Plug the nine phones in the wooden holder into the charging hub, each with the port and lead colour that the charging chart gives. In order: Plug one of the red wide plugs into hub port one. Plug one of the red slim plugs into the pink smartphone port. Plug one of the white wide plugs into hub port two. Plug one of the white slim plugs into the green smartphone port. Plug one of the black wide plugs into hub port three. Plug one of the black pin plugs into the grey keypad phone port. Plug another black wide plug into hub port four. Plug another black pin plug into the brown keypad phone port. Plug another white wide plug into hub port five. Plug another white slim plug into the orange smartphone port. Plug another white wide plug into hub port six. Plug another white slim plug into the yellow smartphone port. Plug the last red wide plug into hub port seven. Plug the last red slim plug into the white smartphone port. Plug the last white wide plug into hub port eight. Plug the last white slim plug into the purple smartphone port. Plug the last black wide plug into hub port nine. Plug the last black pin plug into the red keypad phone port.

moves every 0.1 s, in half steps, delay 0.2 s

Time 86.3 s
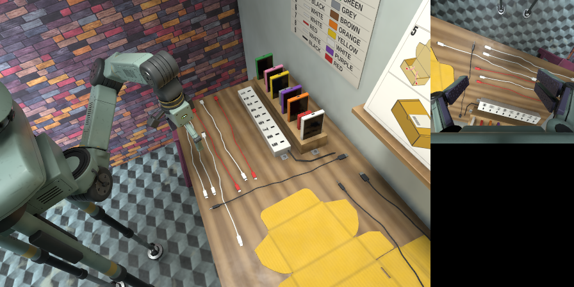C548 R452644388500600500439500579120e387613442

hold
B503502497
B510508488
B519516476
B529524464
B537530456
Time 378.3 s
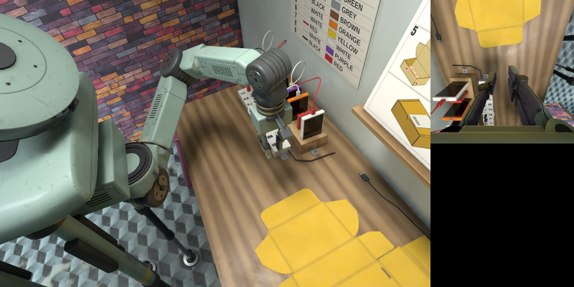C548 R513643368500600501405500469024e452610429

hold
R506506498500482500503
R513512494500460500503
R521518490500436500500
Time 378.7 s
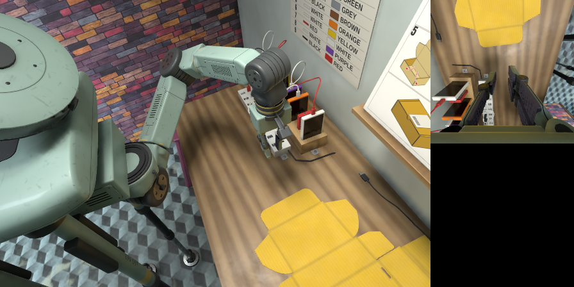C548 R512643369500600500405500468024e452610429

R527522488500420500500
R529524488500410500500e517490489
R531526487502408499500e525502492
R531528487500406497500e529512494
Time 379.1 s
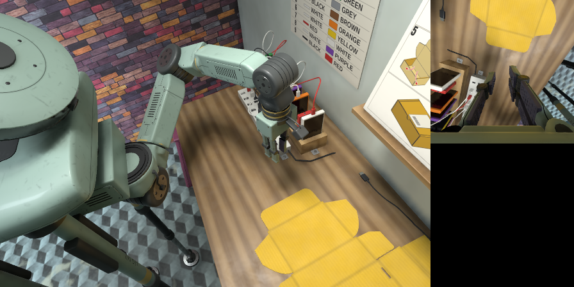C548 R517647367499600500432500427027e453604426

R531526487500406497500e530516495
R530526485499406498500e532518494
R531528487500406500500e532514491
R531528487500406500500e528510490
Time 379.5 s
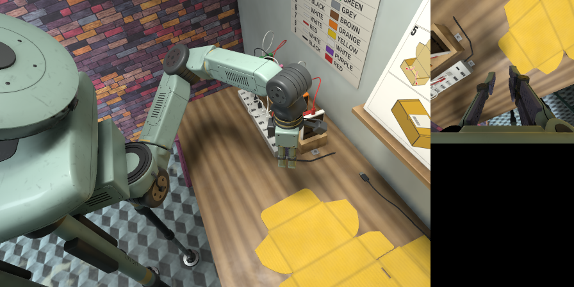C548 R523652364500600500492500400027e460607424

R530526485502408499500e524502488
R530526485502406499500e528510490
R531524487502406499500e529514491
R531526487500406500500e530522493
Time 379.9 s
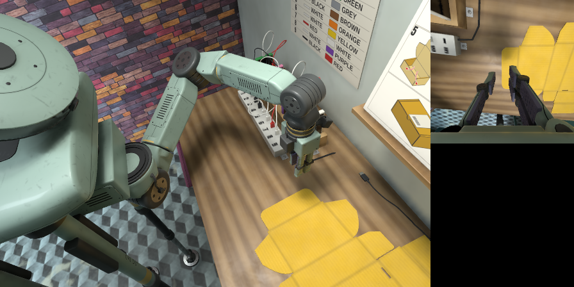C548 R530658361499600500556501417027e466609421

R530526485499408498500e525510489
R530528485500408497500e524508488
R529532488500408497500e526520491
R527554488497418497500e520530499
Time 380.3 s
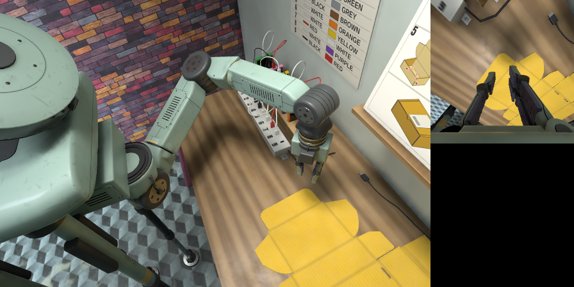C548 R536664358500600500596500471027e472612419

R525580489492430494500
R519600494491456489500
R517602501490480488500e488540523
R537576513491494489500e499532511
